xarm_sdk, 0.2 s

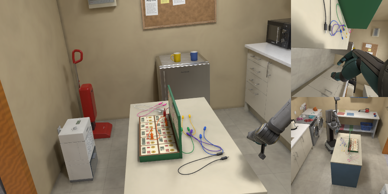R 428 -137 111, -11 -70 -71, 99 -16 0, 16, tips 13 19 104, 13 60 105, 5 36 62. Base. Camera 14 829 756, 72 -59 -37, -66 -75 -9
arm.set_servo_cartesian([427.9, -136.6, 111.2, -179.9, 45.0, 81.0])
arm.set_gripper_position(172)
arm.move_thumb(12.6, 19.1, 104.3)
arm.move_index(12.8, 59.8, 105.1)
arm.move_middle(5.5, 36.3, 61.9)
base.move(0.0, 0.0, 0.0)

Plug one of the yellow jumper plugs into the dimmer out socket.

arm.set_servo_cartesian([428.1, -137.3, 111.0, -179.9, 44.9, 81.0])
arm.set_gripper_position(174)
arm.move_thumb(12.5, 19.2, 104.3)
arm.move_index(12.8, 59.4, 105.1)
arm.move_middle(5.5, 36.4, 62.1)
base.move(2.5, -41.7, 7.4)
